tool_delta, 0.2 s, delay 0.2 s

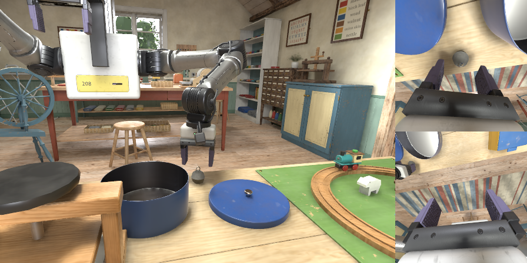R -324 -100 578, 0 100 0, -97 0 -23, 94. L 6 245 605, 0 100 0, -99 0 15, 66. Camera 320, 1 26 97, 100 -2 0

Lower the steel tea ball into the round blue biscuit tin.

R500500500 L498500551499500500460
